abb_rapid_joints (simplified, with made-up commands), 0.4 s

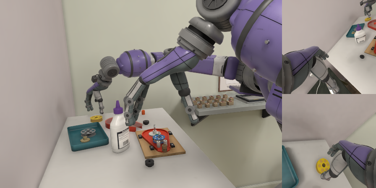R joints 132 33 -104 58 -113 73 -108, 716 -305 953, 0 0 -100, 75 -66 0, 68, tips 15 5 125, 24 88 125, 6 88 126, -10 40 66. L joints -42 105 111 118 91 -89 32, 458 285 1108, 0 0 -100, -98 20 0, 96, tips 15 12 123, 21 -106 124, 4 -106 125, -13 -107 122. Torso joints 349. Base. Camera 491 721 1261, 1 -97 -23, -100 0 -5
T_ROB_R: MoveAbsJ [132.3,33.1,-104.1,58.5,-113.0,73.5,-108.3], v10, fine, tool0;
T_ROB_R: g_MoveTo 67.6;
T_ROB_R: Set_thumb [15.3,5.4,124.7];
T_ROB_R: Set_index [23.9,88.1,125.5];
T_ROB_R: Set_middle [6.0,87.8,125.5];
T_ROB_R: Set_ring [-9.8,40.3,65.8];
T_ROB_L: MoveAbsJ [-42.5,104.6,111.5,117.6,91.1,-89.1,32.1], v10, fine, tool0;
T_ROB_L: g_MoveTo 96.0;
T_ROB_L: Set_thumb [15.0,12.0,123.1];
T_ROB_L: Set_index [21.1,-105.7,124.2];
T_ROB_L: Set_middle [4.0,-106.2,125.3];
T_ROB_L: Set_ring [-12.6,-106.9,121.5];
Set_torso [349.0];
Set_base [0.0,0.0,0.0];

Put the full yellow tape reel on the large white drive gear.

T_ROB_R: MoveAbsJ [129.2,33.1,-104.8,58.5,-114.5,70.8,-106.3], v100, fine, tool0;
T_ROB_R: g_MoveTo 67.3;
T_ROB_R: Set_thumb [15.3,5.5,124.7];
T_ROB_R: Set_index [23.9,87.8,125.4];
T_ROB_R: Set_middle [6.0,87.9,125.5];
T_ROB_R: Set_ring [-9.8,40.3,65.9];
Set_base [-0.1,-0.1,0.0];
